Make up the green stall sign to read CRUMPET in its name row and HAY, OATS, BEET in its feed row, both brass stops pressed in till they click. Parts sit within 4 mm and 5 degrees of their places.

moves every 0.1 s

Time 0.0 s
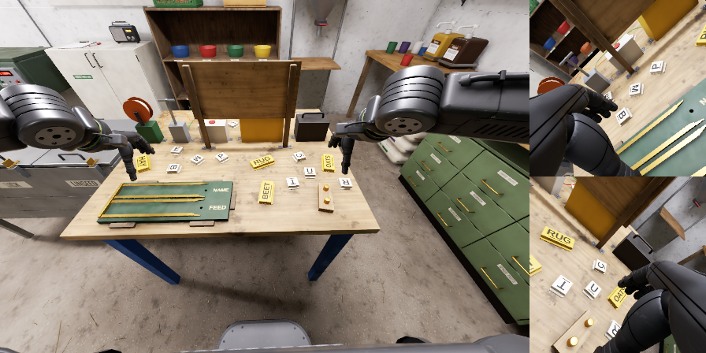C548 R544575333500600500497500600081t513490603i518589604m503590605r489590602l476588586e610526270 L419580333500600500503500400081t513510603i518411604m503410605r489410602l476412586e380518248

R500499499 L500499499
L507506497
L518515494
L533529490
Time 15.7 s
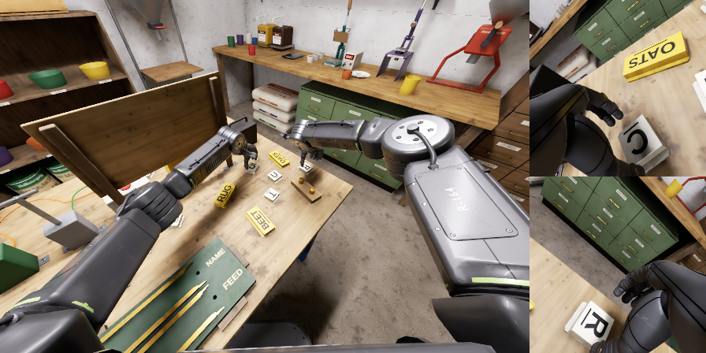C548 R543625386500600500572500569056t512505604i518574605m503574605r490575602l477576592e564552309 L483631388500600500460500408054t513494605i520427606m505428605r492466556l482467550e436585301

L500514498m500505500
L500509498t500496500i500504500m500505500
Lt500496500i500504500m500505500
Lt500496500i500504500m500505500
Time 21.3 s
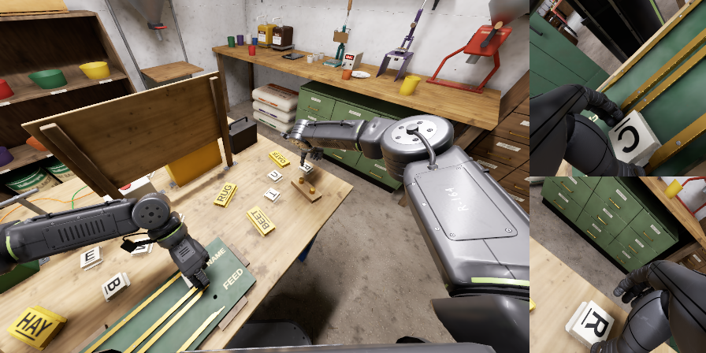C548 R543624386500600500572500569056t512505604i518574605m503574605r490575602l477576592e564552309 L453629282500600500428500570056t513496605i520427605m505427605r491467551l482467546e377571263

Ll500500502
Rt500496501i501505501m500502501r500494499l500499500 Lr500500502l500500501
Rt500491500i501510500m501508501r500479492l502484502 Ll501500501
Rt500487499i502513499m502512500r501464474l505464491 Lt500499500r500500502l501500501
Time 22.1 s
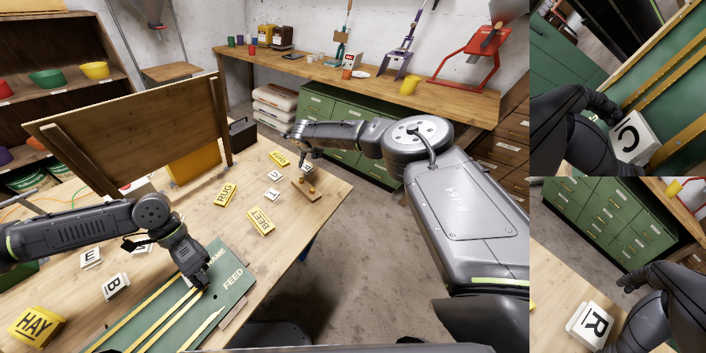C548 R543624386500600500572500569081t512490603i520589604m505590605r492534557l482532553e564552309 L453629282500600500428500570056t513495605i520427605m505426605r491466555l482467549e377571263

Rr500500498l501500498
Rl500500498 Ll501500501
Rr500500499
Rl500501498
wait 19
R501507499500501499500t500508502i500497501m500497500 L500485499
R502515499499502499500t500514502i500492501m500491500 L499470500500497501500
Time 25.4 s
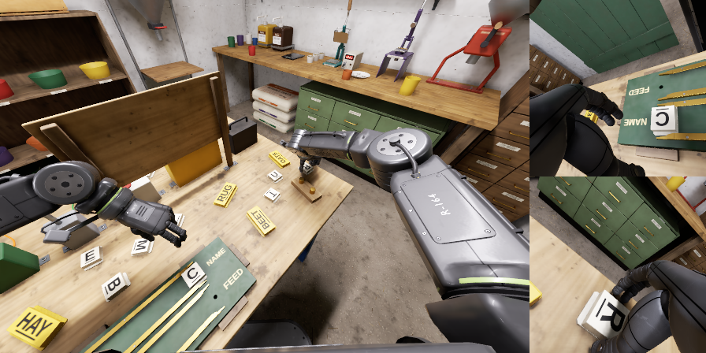C548 R543634386500600499574500567054t512507605i520574606m505572605r492534556l482533550e562559310 L438601293499600500400499505056t513495605i520427605m505426605r492466555l482467550e369558241

Rt500504500i500497500m500495500 L467458525501451499500
Rt500504500i500497500m500495500 L467458525501452500500
Rt500504500i500497500m500495500 L468459524501453500500
R501497499t500504500i500496500m500495500 L470460522500455500500
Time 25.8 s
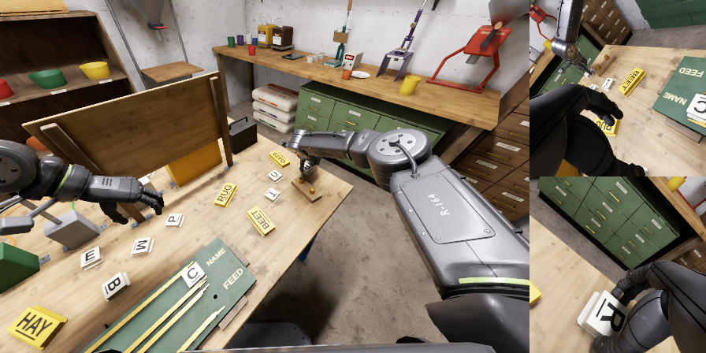C548 R543634386500600500574500567045t512511605i520571606m505566605r492534556l482533550e561559310 L428588302499600500412500452056t513495605i520427605m505426605r492466555l482467550e368554230

R501484499t500499500i500496500m500499500 L475466519500462500500
R499469498500499500500i500496500 L481473514500470500500
R494460492500493500500i500495500e514469496 L488484509501481500500
R488460484500485500500i500495500
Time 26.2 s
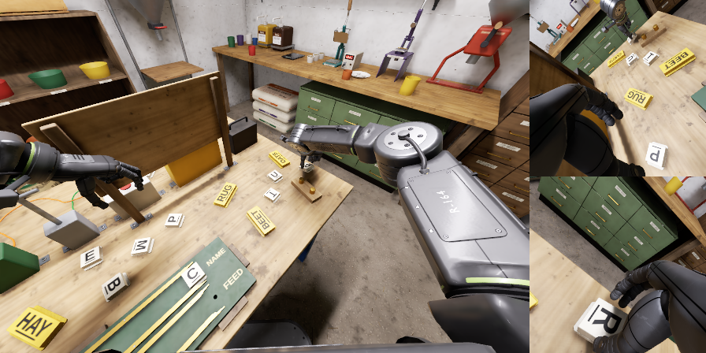C548 R542626386501600500573500569043t513510605i520565606m505566606r492534556l482533550e564554309 L420579307500600500436500423056t513495605i520427605m505426605r492466555l482467550e368553229

R478471472500473500500i500494500 L499497500
R470484462500464500500i500494500
R464494455499457501500i500494500
R461499451499453501500i500494500
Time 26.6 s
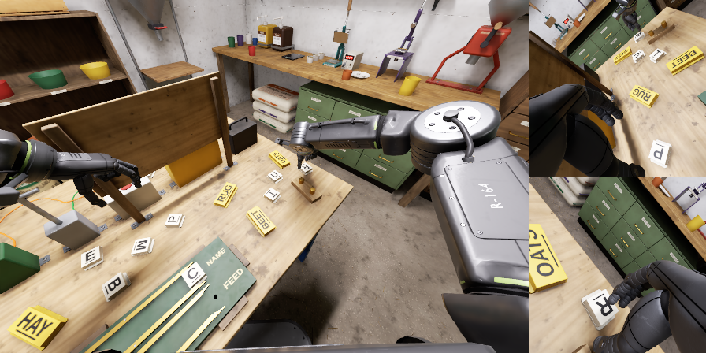C548 R534619376501600500545499589039t513510605i520558606m505566606r492534556l482533550e573544306 L420578308500600500438500421056t513495605i520427605m505426605r492466555l482467550e368553228

R459500450499451501500i500493500e529498489
R458500450499451501500i500493500e524499490
R458500450499451501500i500493500e518498492
R458499450499451501500i500493500e511495494
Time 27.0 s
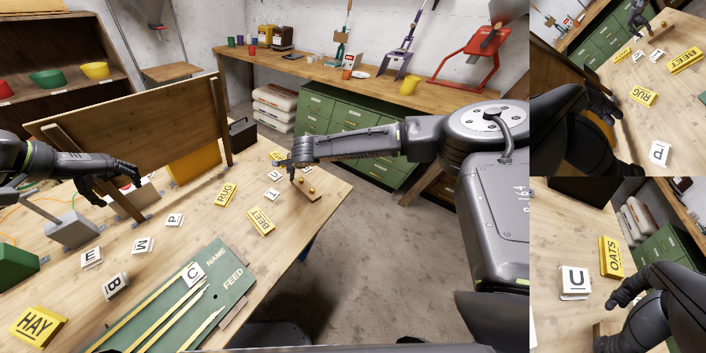C548 R520619360501600500493500600035t513510605i520550606m505566606r492534556l482533550e581543303 L420578308500600500438500422056t513495605i520427605m505426605r492466555l482467550e368553228

R459500450499451501500i500493500e506494496 L501499499
R459500449499451501500t500507499i499496498m500497499e501493498
R459500450500451501500t501519497i498492496m500491498r500500498l500500498e495490500
R459500450500451501500t500505500i500498500m500495500r500501500l500499500e490494503
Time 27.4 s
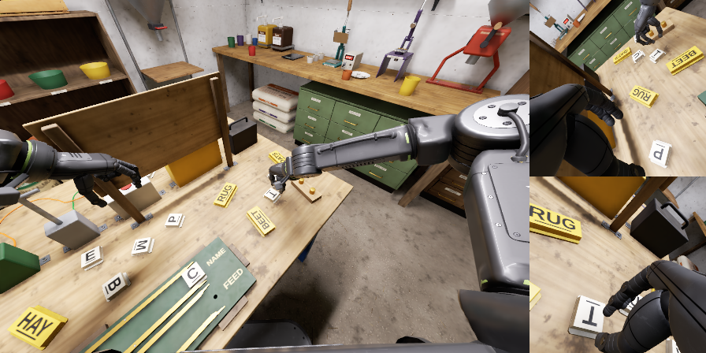C548 R507619345501600500442501582021t513518604i519541604m505562605r492534555l482533549e583540302 L420578308500600500438500422056t513495605i520427605m505426605r492466555l482467550e368553229

R458500450499451501500t500504501m500496501r500500501l500500501e486495505
R458500450499451501500t500501501m500497501r500500501e483499507
R458500450499451501500t500504500m500495500e480504509
R458499450500451501500t500506500m500495500e478512511
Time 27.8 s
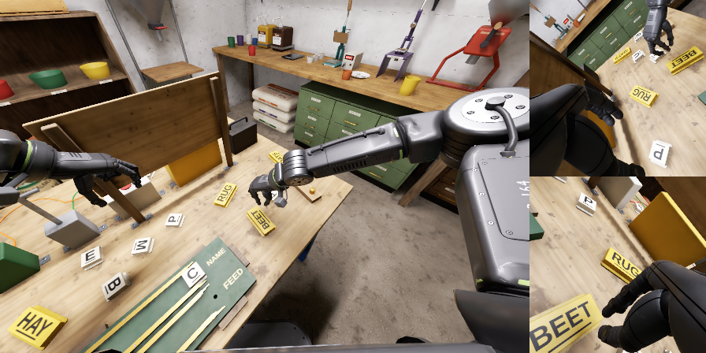C548 R493619329501600500408501540013t513523604i519541605m505556605r492534556l482533550e578539304 L420578308500600500438500422056t513495605i520427605m505426605r492466555l482467550e368553229

R458499450499451501500t500505500m500495500
R458499450499451501500t500505500m500495500
R458500450499451501500t500505500m500495500
R458500450499451502500t500505500m500495500
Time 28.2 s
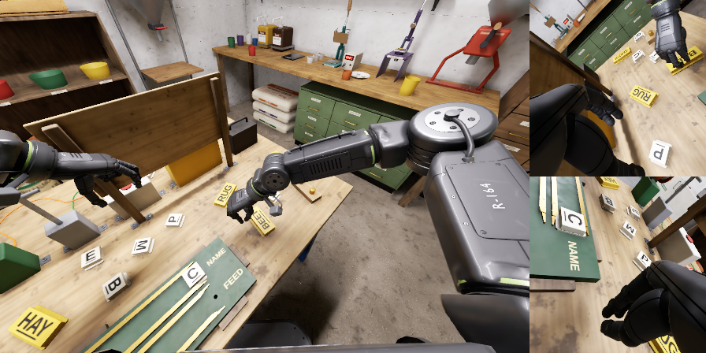C548 R480620314502600500401502487004t513529604i519541605m505550605r492534556l482533550e569547308 L420578308500600500438500422056t513495605i520427605m505426605r492466555l482467550e368553229

R459503451499452502500t500505500m500495500e454535510
R461506453499454501500t500505500m500495500
R468512460499462501500t500505500m500495500
R476515469499471501500t501511496i499496498m500495497r500500499l500500499
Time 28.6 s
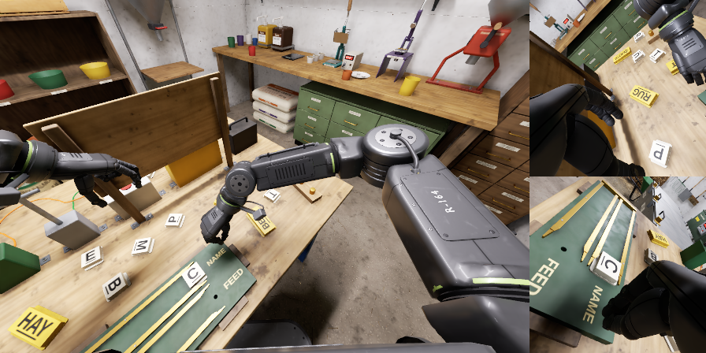C548 R468621300501600500417501444000t513533605i520541605m505545606r492534556l482533550e554558311 L420578308500600500438500422056t513495605i520427605m505426605r492466555l482467550e368553229

R486513481500482501500t502521490i497490495m499491494r500500497l501500498
Rt502520491
Rt502513495i499495498m500496498r500500498l501501498
Rt502502499i501500500m502500501r500500498l501500498
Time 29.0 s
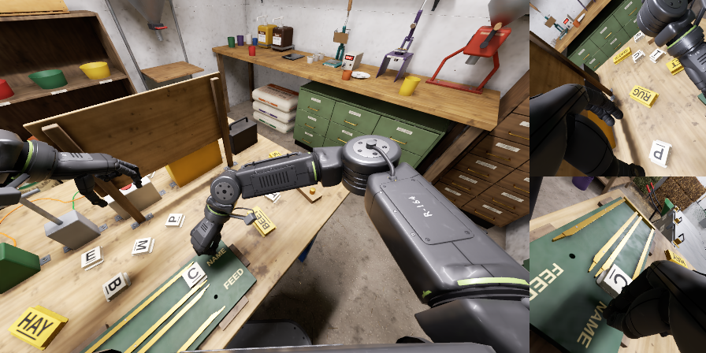C548 R463625294500600500431500428000t511538603i519541605m503541603r492534553l483533548e549562311 L420578308500600500438500422056t513495605i520427605m505426605r492466555l482467550e368553229

Rt501501500i501499500m502501501r500500498l500500498
Rr500500498l500500498
R501494500500501500500t500499499i501501500m500502500
R503485502500503500500t500487501i503514502m500514502r500500501l500500501
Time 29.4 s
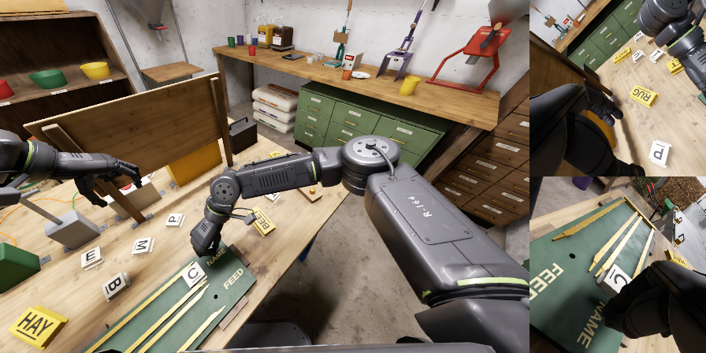C548 R463625294500600500431500428000t512536604i520541605m505543605r492534551l482533546e549562311 L420578308500600500438500422056t513495605i520427605m505426605r492466555l482467550e368553229

R509481508500509501500t500474501i502528502m500526502r500500503l500499503
R517485517500519501500t500472500i501530500m500527500r500500503e526482501
R526492528500529500500t501481499i499521498r500501503l500500503
R533497537500538500500i498512497r500500502
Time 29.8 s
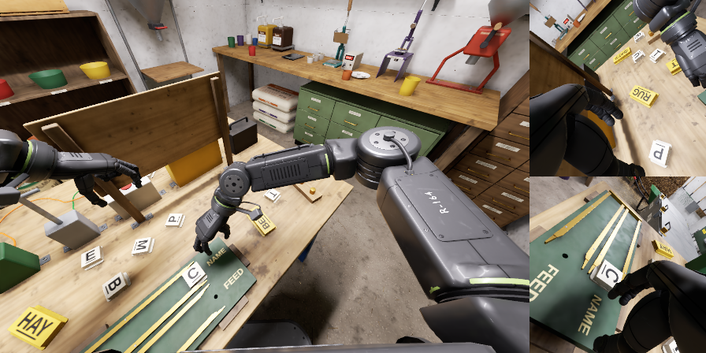C548 R467620299500600500420500441050t512508605i521569607m505572606r492534554l482533549e556557311 L420578308500600500438500422056t513495605i520427605m505426605r492466555l482467550e368553229

R538498542500543500500i498504498
R540499544500546500500t500499500i499501499e542468490
R541499544500547500500e535461488
R540499545500547500500e524459488
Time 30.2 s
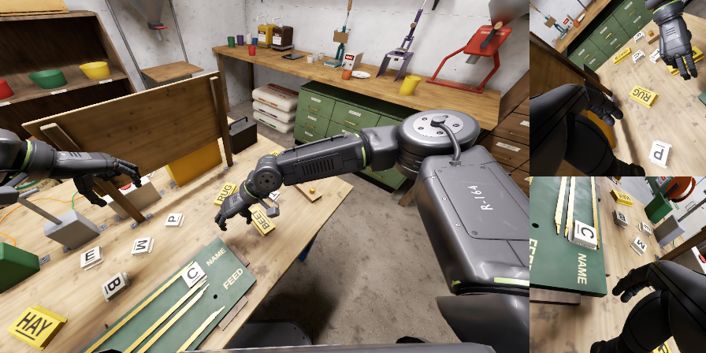C548 R477620311500600500402500480056t513505604i520573605m505574605r492534555l482533550e569547308 L420578308500600500438500422056t513495605i520427605m505426605r492466555l482467550e368553229

R540498545500547500500e523469488
R540498545500547500500e526487489
R541499545500547500500
R541500546501548500500
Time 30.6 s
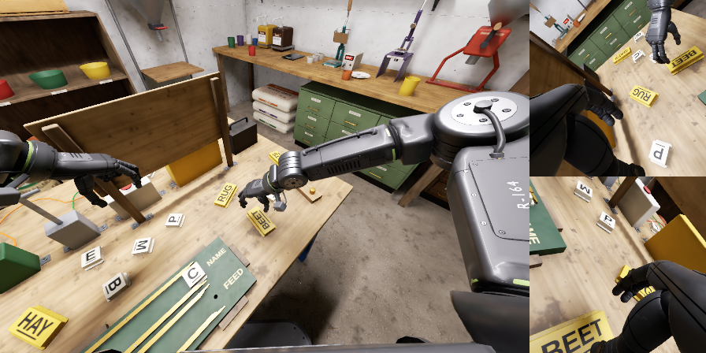C548 R492620328500600499407501538056t513505604i520573605m505574605r492534555l482533550e578541304 L420578308500600500438500422056t513495605i520427605m505426605r492466555l482467550e368553229

R541500546501548500500
R541500546501548500500
R541499547501548500500e510513497
R541499547501549500500e505510499
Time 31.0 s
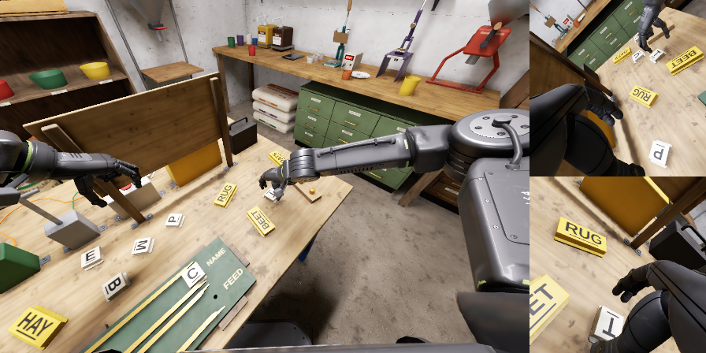C548 R505620343500600499439500580056t513505604i520573605m505574605r492534555l482533550e585546302 L420578308500600500438500422056t513495605i520427605m505426605r492466555l482467550e368553229

R541499547501549499500e498507502
R541499546501549499500e494507504
R541500546500548499500e487506507
R541500545500548499500e484506508
